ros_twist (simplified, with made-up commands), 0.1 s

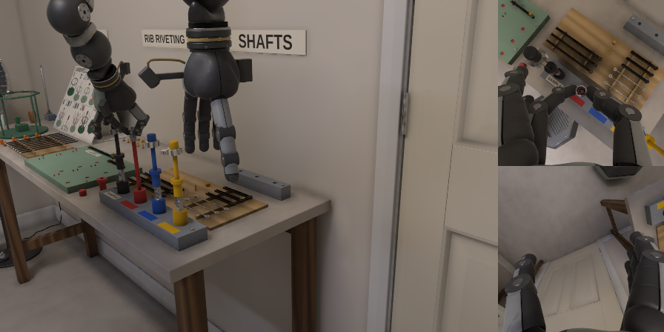R 483 -373 274, 0 0 -100, 0 100 0, 126, tips 0 -75 145, 23 74 147, 0 74 147, -23 74 147. L 402 97 215, 28 48 -83, 82 -56 -5, 10, tips 0 15 144, 23 -78 145, 0 -12 146, -23 -78 145. Base. Camera 325 -989 465, 30 90 -32, 94 -33 -4

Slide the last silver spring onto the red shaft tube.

right_twist: {linear: {x: 0.000, y: 0.000, z: 0.000}, angular: {x: 0.00, y: 0.00, z: 0.00}}
right_gripper: {position: 0.126}
right_thumb: {thumb_x: 0.000, thumb_y: 0.000, thumb_z: 0.000}
right_index: {index_x: 0.000, index_y: 0.000, index_z: 0.000}
right_middle: {middle_x: 0.000, middle_y: 0.000, middle_z: 0.000}
right_ring: {ring_x: 0.000, ring_y: 0.000, ring_z: 0.000}
left_twist: {linear: {x: -0.001, y: 0.004, z: -0.038}, angular: {x: 0.00, y: 0.00, z: 0.00}}
left_gripper: {position: 0.000}
left_thumb: {thumb_x: 0.000, thumb_y: 0.000, thumb_z: 0.000}
left_index: {index_x: 0.000, index_y: 0.000, index_z: 0.000}
left_middle: {middle_x: 0.000, middle_y: 0.000, middle_z: 0.000}
left_ring: {ring_x: 0.000, ring_y: 0.000, ring_z: 0.000}
cmd_vel: {linear: {x: 0.000, y: 0.000}, angular: {z: 0.00}}
